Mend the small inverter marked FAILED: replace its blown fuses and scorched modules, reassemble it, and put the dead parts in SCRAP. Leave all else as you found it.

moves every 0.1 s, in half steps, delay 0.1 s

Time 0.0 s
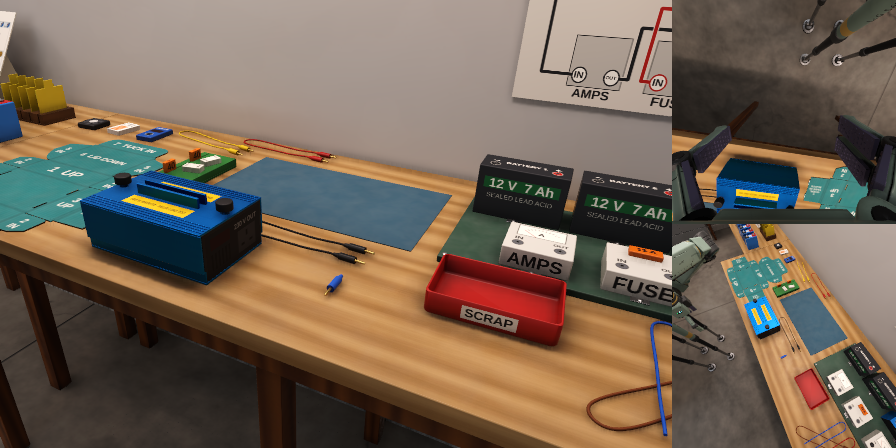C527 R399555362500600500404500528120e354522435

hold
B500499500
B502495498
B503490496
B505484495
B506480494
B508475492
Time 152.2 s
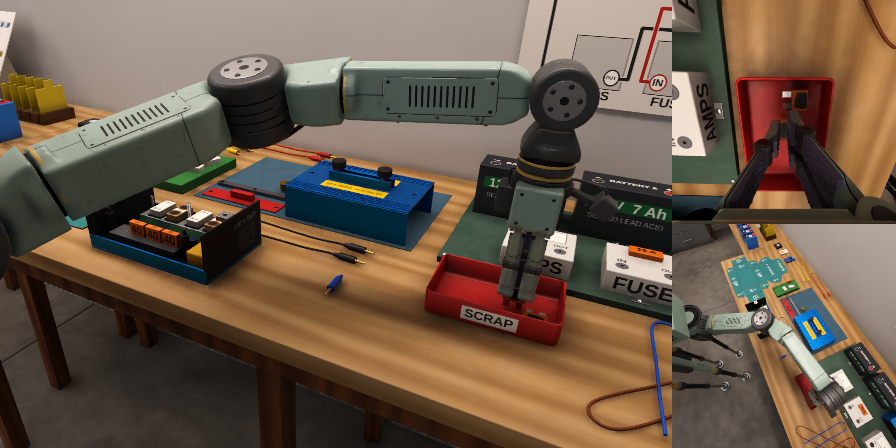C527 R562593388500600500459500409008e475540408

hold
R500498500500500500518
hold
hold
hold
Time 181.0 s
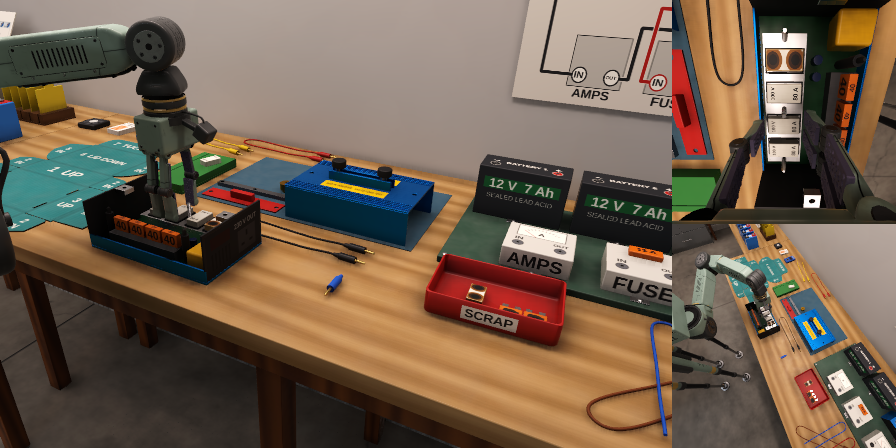C527 R438586437501600500456500410049e349542427

R561448469501500503503
R584468462
R579488464
R552498476
R523500489
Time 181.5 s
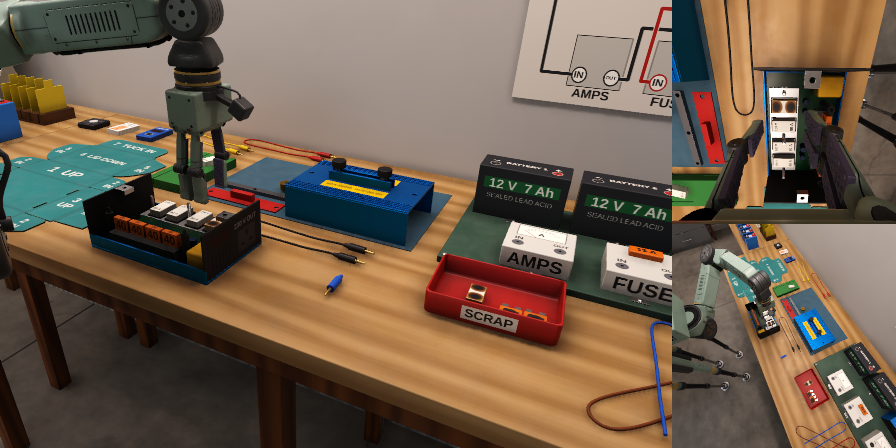C527 R455578429500600500456500410052e366531434

hold
hold
hold
R500522500
R500544500
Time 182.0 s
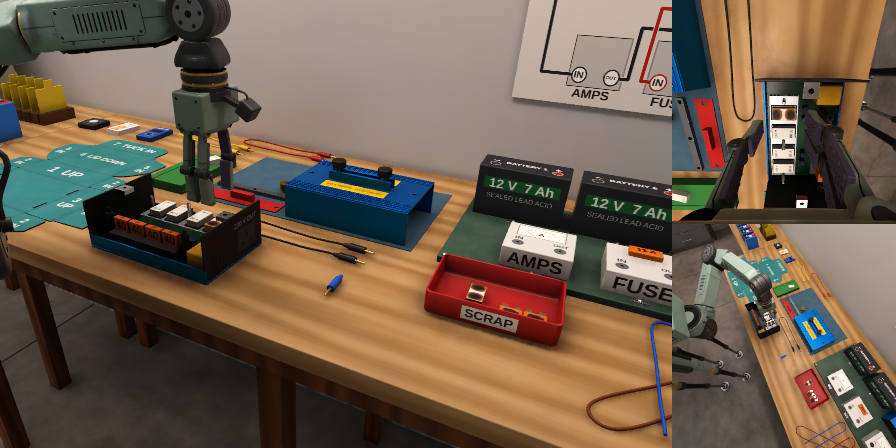C527 R455580428500600500456500410052e366532434

R500550500
R499546502
R500534500
R500522500
hold
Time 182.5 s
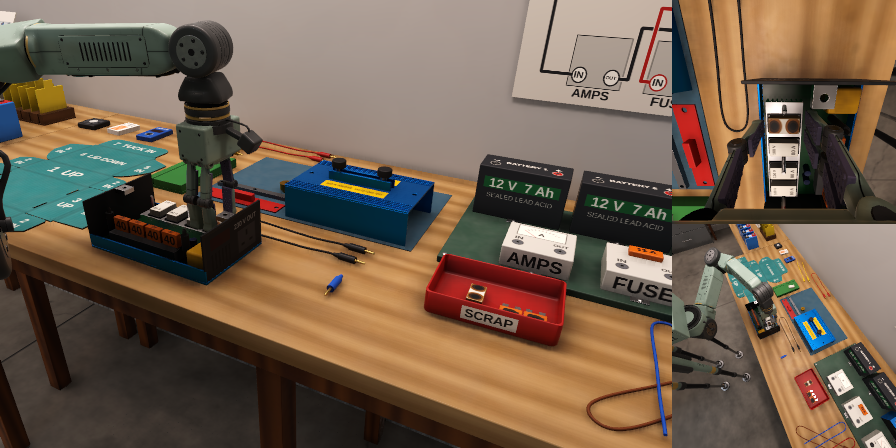C527 R455591428500600500456500410052e365537436

R500502500
R500500500500500500460
R500500500500500500460
R500500500500500500460
R500500500500500500460
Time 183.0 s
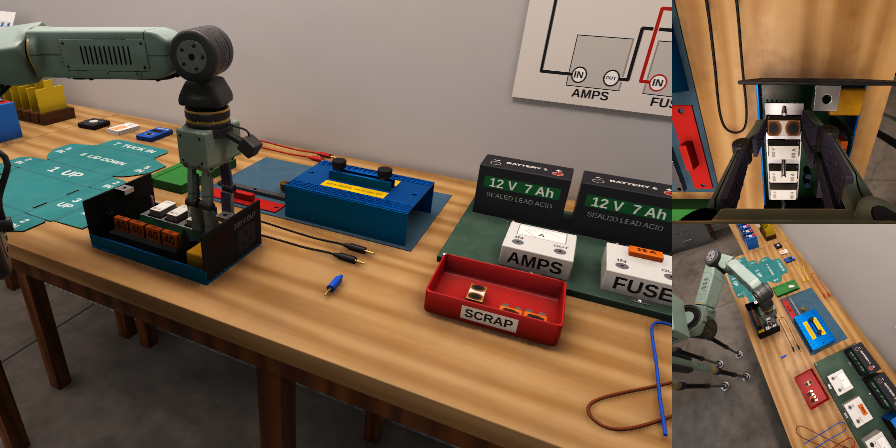C527 R455591428500600500456500410040e365537436

R500500500500500500490
R500500500500500500490
R500500500500500500490
hold
hold
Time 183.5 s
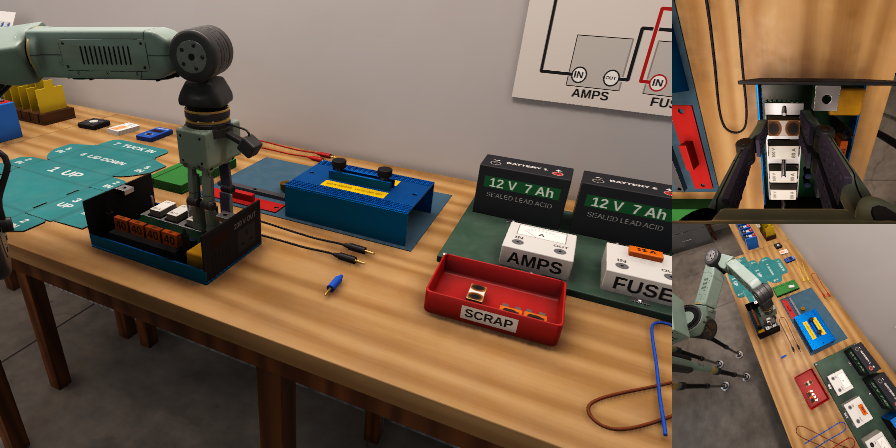C527 R455591428500600500456500410039e365537436

hold
R500474500
R503444499
R509416496
R524406491
R559434480
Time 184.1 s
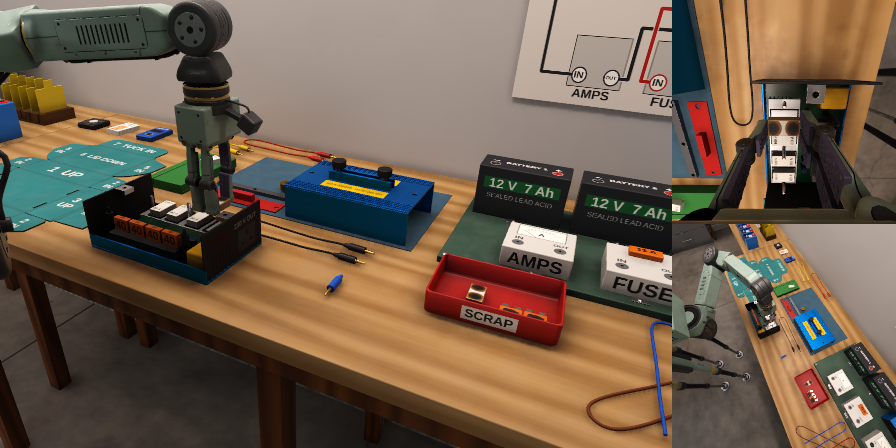C527 R457577428500600500456500410039e369529434

R595466467e605474527
R615488458e628496536
R618498457
R614500460501498498500e621496513
R617500459e628514510
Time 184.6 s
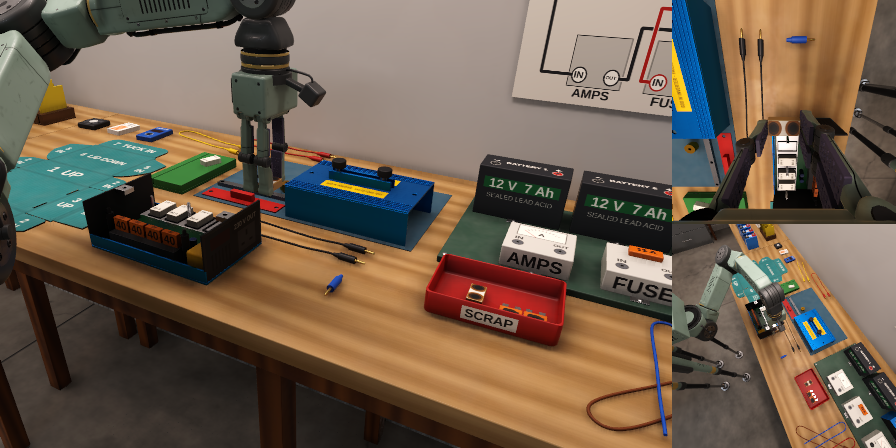C527 R483570418499600500456500410039e401525440

R617502459e625512499
R617502459
R614500460
R617502459499498497500
R618502460
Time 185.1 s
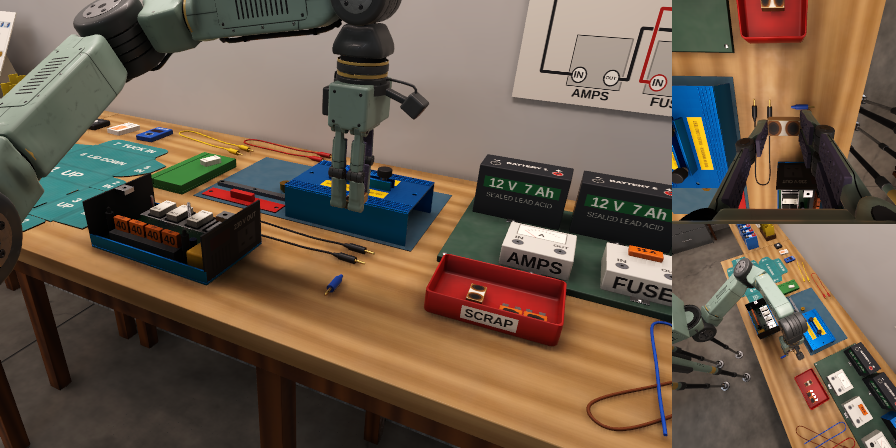C527 R515570406499600500457499410039e435526434

R616502461
R616502461
R616506461
R612524463502498497500
R597546468
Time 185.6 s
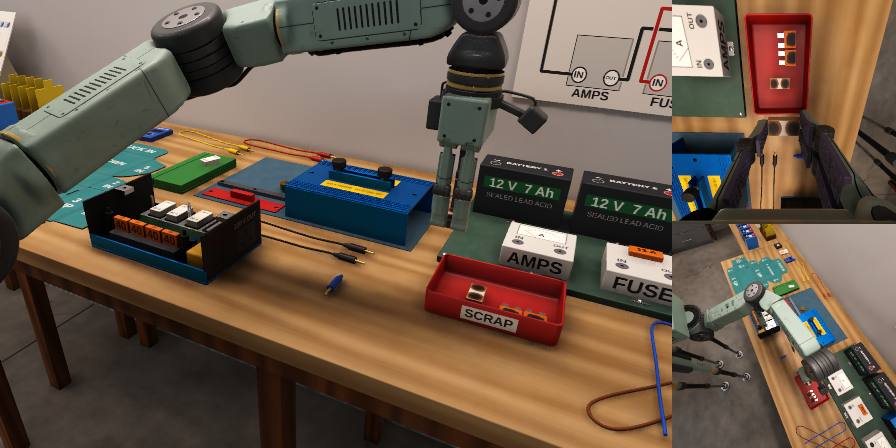C527 R546571394499600499457499410039e464529415

R567564478
R534570490
R513546498
R503518502
hold
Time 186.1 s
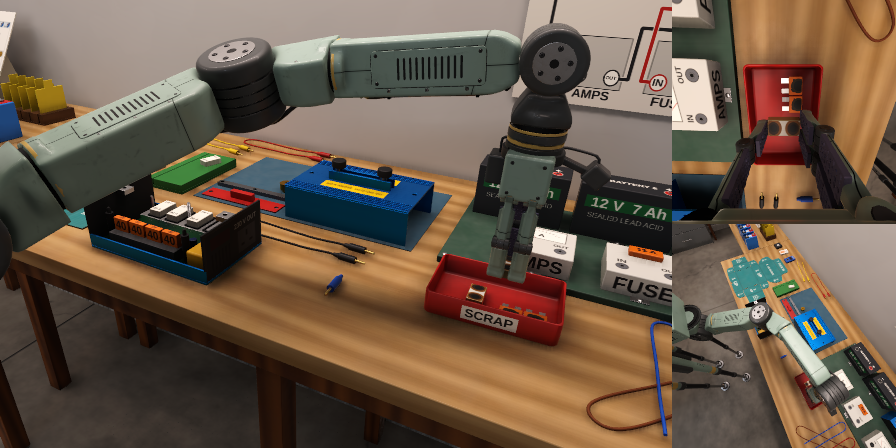C527 R559584389500600500458500409039e471536410

R499500502
hold
hold
R487500506
R474500512
R467498515
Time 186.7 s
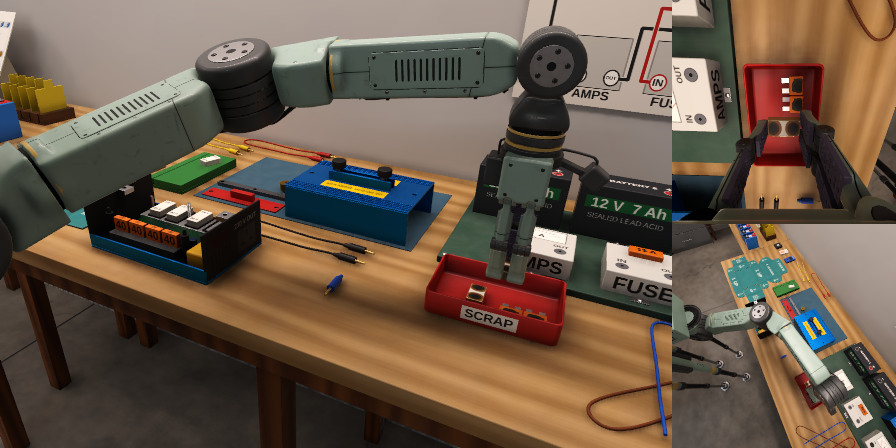C527 R557585390501600500458501409039e469536413

R472500511499500502500
R484500507
hold
hold
hold
